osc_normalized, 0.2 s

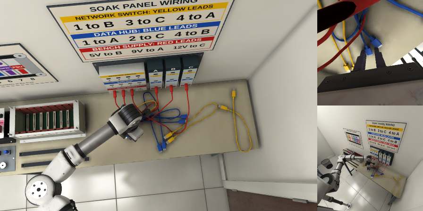R 693 -88 18, -11 16 -98, -82 -57 0, 24. Base. Camera 491 -165 1189, 24 -6 -97, -25 -97 0

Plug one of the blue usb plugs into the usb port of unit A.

[0.029, -0.023, -0.016, 0.000, 0.000, 0.000, 0.56, 0.000, 0.000, 0.000]
